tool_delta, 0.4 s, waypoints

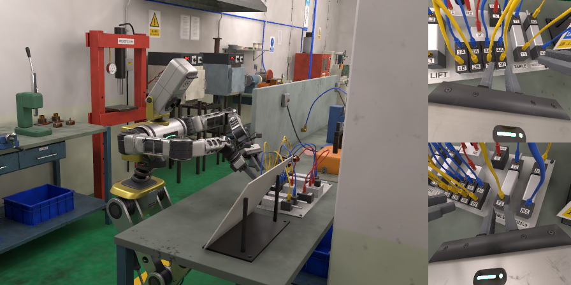R 200 566 1817, 71 70 3, 4 0 -100, 20. L 241 559 1937, 49 71 -52, -73 0 -69, 24. Base. Camera 672, 1 22 98, 100 -4 0

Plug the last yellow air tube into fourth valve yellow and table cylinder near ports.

R466467430512499488518 L482454428486500514514 B500500500
